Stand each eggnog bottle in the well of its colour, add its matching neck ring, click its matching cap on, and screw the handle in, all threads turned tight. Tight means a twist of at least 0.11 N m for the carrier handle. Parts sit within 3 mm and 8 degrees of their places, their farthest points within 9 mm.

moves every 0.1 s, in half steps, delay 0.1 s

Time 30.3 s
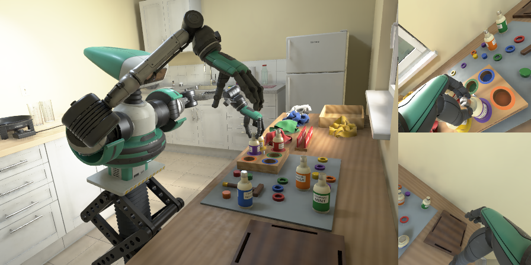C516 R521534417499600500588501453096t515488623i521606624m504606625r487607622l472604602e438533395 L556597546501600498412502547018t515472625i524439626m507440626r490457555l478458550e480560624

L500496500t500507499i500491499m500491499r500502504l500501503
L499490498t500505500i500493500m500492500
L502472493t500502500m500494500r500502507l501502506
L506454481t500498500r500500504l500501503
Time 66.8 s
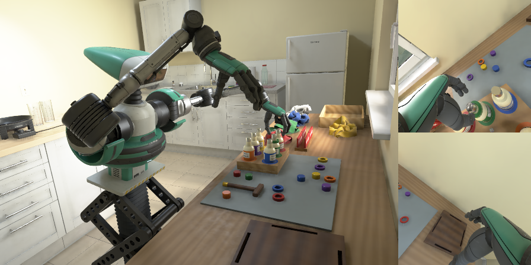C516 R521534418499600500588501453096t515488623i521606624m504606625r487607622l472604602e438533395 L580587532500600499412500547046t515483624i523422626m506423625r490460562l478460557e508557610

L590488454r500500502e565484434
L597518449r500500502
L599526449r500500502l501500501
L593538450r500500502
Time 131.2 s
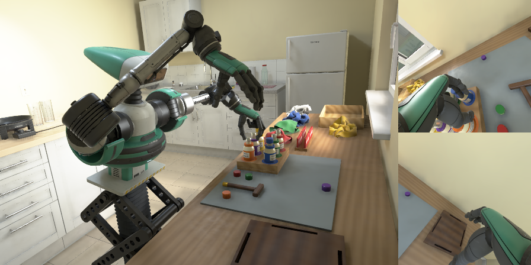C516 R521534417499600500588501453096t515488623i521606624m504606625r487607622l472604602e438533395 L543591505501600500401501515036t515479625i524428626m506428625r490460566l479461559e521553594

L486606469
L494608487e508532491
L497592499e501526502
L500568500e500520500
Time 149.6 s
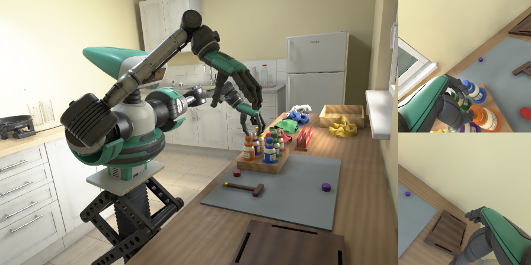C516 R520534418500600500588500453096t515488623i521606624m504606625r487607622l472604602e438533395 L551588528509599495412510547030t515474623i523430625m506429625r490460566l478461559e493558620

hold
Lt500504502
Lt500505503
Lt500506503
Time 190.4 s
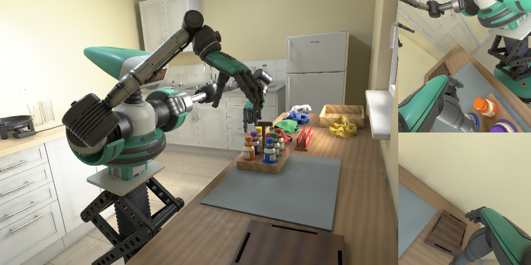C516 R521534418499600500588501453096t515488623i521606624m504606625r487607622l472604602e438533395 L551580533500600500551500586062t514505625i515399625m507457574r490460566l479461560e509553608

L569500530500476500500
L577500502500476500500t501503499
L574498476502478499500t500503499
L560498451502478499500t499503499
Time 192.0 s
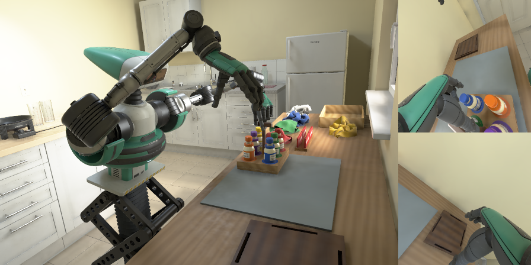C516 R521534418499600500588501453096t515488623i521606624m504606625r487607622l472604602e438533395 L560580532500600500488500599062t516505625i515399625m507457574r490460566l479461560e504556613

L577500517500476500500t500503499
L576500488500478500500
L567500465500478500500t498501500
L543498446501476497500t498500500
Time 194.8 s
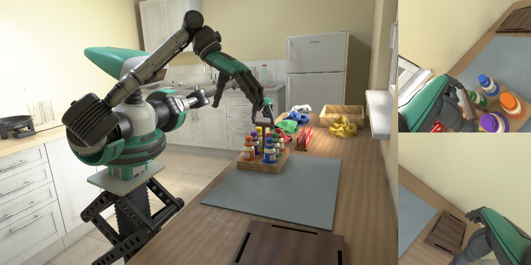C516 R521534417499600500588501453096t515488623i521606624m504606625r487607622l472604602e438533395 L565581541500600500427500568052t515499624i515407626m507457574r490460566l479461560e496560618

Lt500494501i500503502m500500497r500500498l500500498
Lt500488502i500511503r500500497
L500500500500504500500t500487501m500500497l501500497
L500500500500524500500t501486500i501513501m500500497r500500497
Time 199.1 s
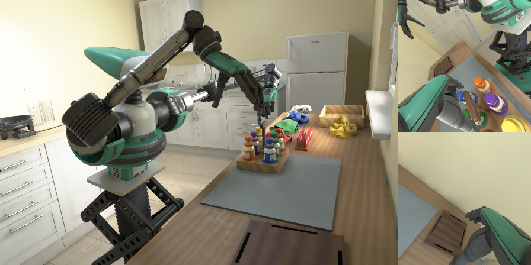C516 R521534418499600500588501453096t515488623i521606624m504606625r487607622l472604602e438533395 L565571541500600500552500586063t515507625i515402626m507457574r490461564l479461559e515548602

L485416526500484500500r500499502e488482508
L481430538500472500500e478492522
L478442547500466500500
L480460542500470500500
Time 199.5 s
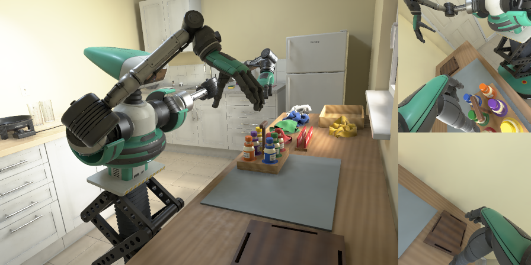C516 R521534417499600500588501453096t515488623i521606624m504606625r487607622l472604602e438533395 L562556548500600500537500593063t515508624i515402626m507457574r490460566l478461559e511546605

L487486530500482500500
L492504515501492502500
hold
hold
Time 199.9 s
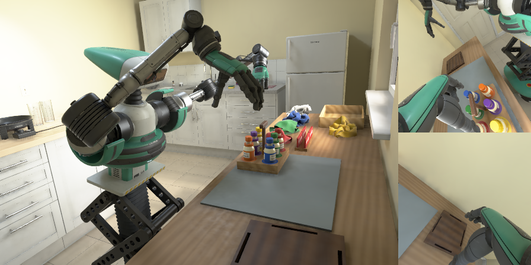C516 R521534418499600500588501453096t515488623i521606624m504606625r487607622l472604602e438533395 L560554552500600500529500596063t515508624i515402626m507457574r490460566l478461559e508548608

L499500498500500500500
hold
L500500500
hold
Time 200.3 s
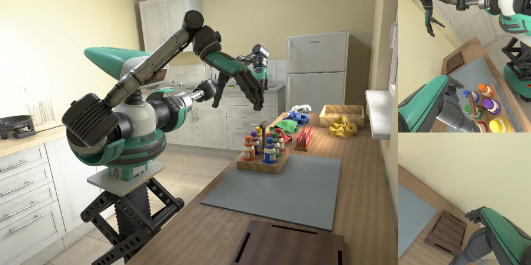C516 R521534417499600500588501453096t515488623i521606624m504606625r487607622l472604602e438533395 L560555552500600500528500596063t515508624i515402626m507457574r490460566l478461559e508548608

hold
hold
hold
hold
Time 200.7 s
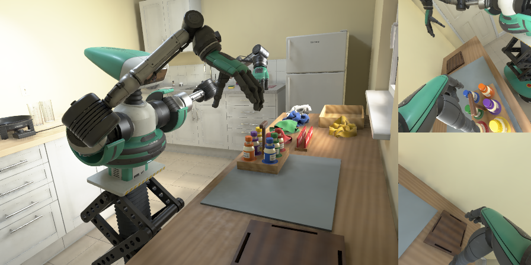C516 R521534417499600500588501453096t515488623i521606624m504606625r487607622l472604602e438533395 L560555552500600500528500596063t515508624i515401626m507457574r490460566l478461559e508548608

hold
hold
hold
hold
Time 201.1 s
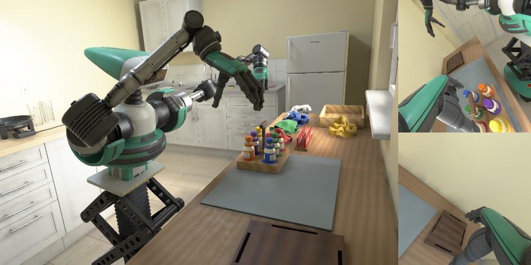C516 R521534417499600500588501453096t515488623i521606624m504606625r487607622l472604602e438533395 L560555552500600500528500596063t515508624i515401626m507457574r490460566l478461559e508548608

done
